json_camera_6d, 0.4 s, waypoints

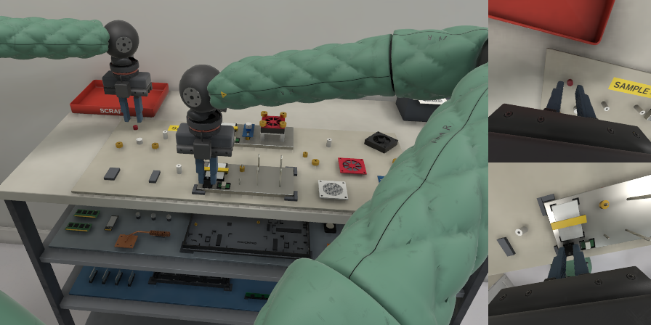R -79 32 872, -1 82 58, 100 6 -7, 15. L -296 -122 1079, -1 82 57, 100 6 -8, 24. Camera 569, 1 -82 -58
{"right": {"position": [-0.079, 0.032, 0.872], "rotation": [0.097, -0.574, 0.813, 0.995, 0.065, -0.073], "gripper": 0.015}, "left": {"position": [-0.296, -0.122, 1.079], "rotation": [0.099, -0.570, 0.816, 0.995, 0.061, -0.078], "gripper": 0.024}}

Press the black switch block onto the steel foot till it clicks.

{"right": {"position": [-0.079, 0.039, 0.875], "rotation": [0.097, -0.573, 0.814, 0.995, 0.065, -0.073], "gripper": 0.007}, "left": {"position": [-0.295, -0.111, 1.087], "rotation": [0.099, -0.571, 0.815, 0.995, 0.062, -0.077], "gripper": 0.024}}
